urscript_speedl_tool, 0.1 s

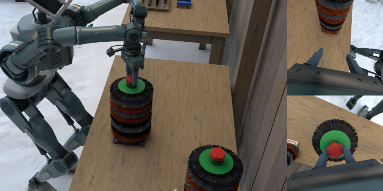R -18 875 1228, 0 100 0, -44 0 90, 44. L -19 941 1493, -12 83 -55, -98 -1 19, 74. Base. Camera 1932, 2 62 79, 100 -3 0

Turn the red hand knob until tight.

speedl(in_tool([0.000, 0.000, 0.000, 0.00, 0.03, -0.04]), a=5) # right
rq_move(116) # right
speedl(in_tool([0.000, 0.000, 0.000, 0.00, 0.00, 0.00]), a=5) # left
rq_move(83) # left
set_base([0.000, 0.000, 0.00])
